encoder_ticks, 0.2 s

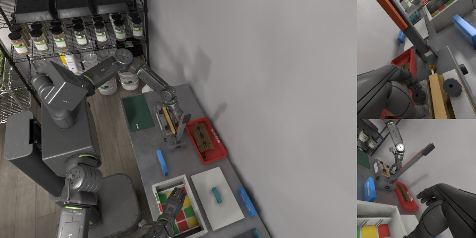R joints 119 119 -120 125 124 -47 -55, 364 -339 1042, 31 33 -89, 61 65 45, 81, tips 13 -11 103, 18 89 104, 3 89 105, -11 90 102, -24 88 86. L joints 96 37 -117 90 111 -32 -27, 549 91 933, 0 2 -100, -39 92 2, 30, tips 13 -18 104, 20 -61 105, 6 -61 105, -8 -33 53, -18 -33 47. Torso joints 755. Base. Camera 233 -575 1978, 26 54 -80, 93 -35 7
3400,3397,680,3476,3462,1513,1419,81,13,-11,103,18,89,104,3,89,105,-11,90,102,-24,88,86,3138,2466,712,3075,3316,1685,1741,30,13,-18,104,20,-61,105,6,-61,105,-8,-33,53,-18,-33,47,755,0,0,2048

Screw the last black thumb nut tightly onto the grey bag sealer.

3400,3396,687,3477,3462,1510,1425,81,13,-10,104,18,89,104,3,89,105,-11,90,102,-23,88,86,3277,2410,518,3170,3020,1834,2312,31,13,-18,104,20,-61,105,6,-61,105,-8,-33,55,-18,-33,49,752,0,0,2048
